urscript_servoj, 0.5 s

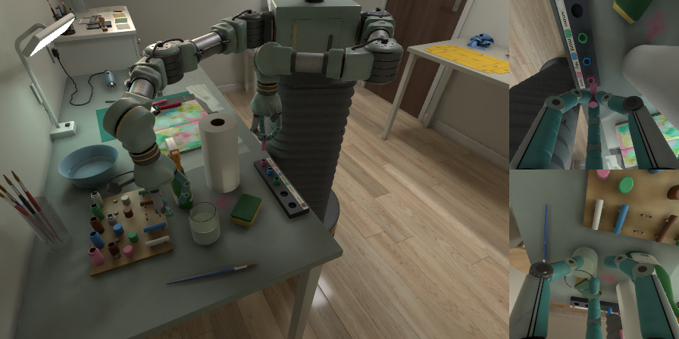R joints 88 46 -91 48 -114 105 -30, 599 -442 129, -1 15 -99, -100 1 1, 35, tips 0 -26 146, 22 13 147, -22 13 146. L joints 91 -14 -91 93 -123 104 25, 338 -190 150, 0 -4 -100, 64 -77 3, 8, tips 0 11 146, 11 -6 146, -11 -7 146. Torso joints 326. Base. Camera 1094 -262 648, -76 4 -64, 6 100 0
servoj([1.5373, 0.7971, -1.5927, 0.8459, -1.9890, 1.8334, -0.5279]) # right
rq_move(192) # right
set_thumb([0.000, -0.026, 0.146]) # right
set_index([0.022, 0.013, 0.147]) # right
set_middle([-0.022, 0.013, 0.146]) # right
servoj([1.5914, -0.2524, -1.5959, 1.6225, -2.1435, 1.8193, 0.4304]) # left
rq_move(241) # left
set_thumb([0.000, 0.011, 0.146]) # left
set_index([0.011, -0.006, 0.146]) # left
set_middle([-0.011, -0.007, 0.146]) # left
set_torso([0.326])
set_base([0.000, 0.000, 0.0000])

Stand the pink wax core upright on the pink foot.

servoj([1.4012, 0.8574, -1.5918, 0.8898, -2.0633, 1.6554, -0.2720]) # right
rq_move(191) # right
set_middle([-0.022, 0.012, 0.146]) # right
servoj([1.5824, -0.2786, -1.6157, 1.6307, -2.1470, 1.8356, 0.4743]) # left
rq_move(255) # left
set_thumb([0.000, 0.003, 0.142]) # left
set_index([0.001, 0.000, 0.140]) # left
set_middle([0.000, 0.000, 0.140]) # left
set_base([0.000, 0.000, 0.0002])
